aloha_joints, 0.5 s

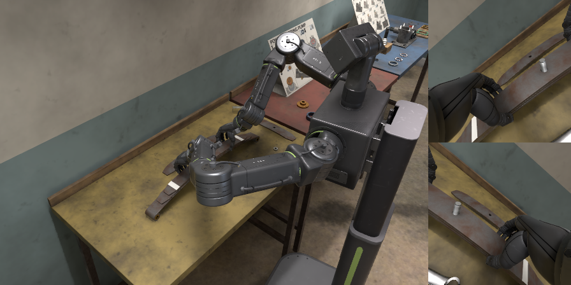R joints 109 12 -125 114 55 -66 126, 478 7 86, 1 10 -99, 99 -16 0, 43, tips 13 11 105, 18 66 106, 4 67 106, -11 67 102, -23 60 92. L joints 103 60 -121 118 52 -44 70, 510 205 86, -2 -11 -99, -99 16 0, 43, tips 14 -11 105, 18 -66 106, 3 -67 106, -11 -67 103, -23 -60 92. Torso joints 742. Base. Camera -122 1065 1038, 42 -67 -61, -85 -53 1
[1.798, 1.045, -2.120, 2.061, 0.908, -0.767, 1.217, 0.53, 0.014, -0.011, 0.105, 0.018, -0.066, 0.106, 0.003, -0.067, 0.106, -0.011, -0.067, 0.103, -0.023, -0.060, 0.092, 1.900, 0.214, -2.176, 1.992, 0.958, -1.153, 2.205, 0.53, 0.013, 0.011, 0.105, 0.018, 0.066, 0.106, 0.004, 0.067, 0.106, -0.011, 0.067, 0.102, -0.023, 0.060, 0.092, 0.742, 0.000, 0.000, 0.000]

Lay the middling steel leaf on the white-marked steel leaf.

[1.795, 1.043, -2.120, 2.062, 0.904, -0.769, 1.224, 0.73, 0.013, -0.004, 0.105, 0.017, -0.074, 0.106, 0.003, -0.074, 0.106, -0.011, -0.075, 0.103, -0.023, -0.075, 0.092, 1.900, 0.213, -2.177, 1.992, 0.959, -1.154, 2.205, 0.72, 0.013, 0.003, 0.105, 0.018, 0.074, 0.106, 0.004, 0.074, 0.106, -0.011, 0.074, 0.102, -0.023, 0.075, 0.092, 0.742, 0.000, 0.000, 0.000]
